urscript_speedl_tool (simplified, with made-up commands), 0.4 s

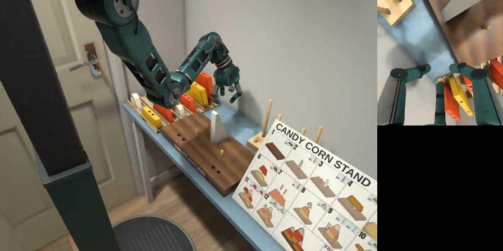R 133 631 952, 0 99 13, -92 -6 40, 45, tips 0 -31 152, 27 15 152, -27 15 152. Base. Camera 780, -1 63 78, 100 2 0

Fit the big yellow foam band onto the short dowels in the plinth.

speedl(in_tool([-0.138, 0.190, 0.038, -0.05, -0.05, 0.00]), a=5)
rq_move(164)
set_thumb([0.000, -0.005, 0.000])
set_index([0.005, 0.004, 0.000])
set_middle([-0.005, 0.004, 0.000])
set_base([0.000, 0.000, 0.000])
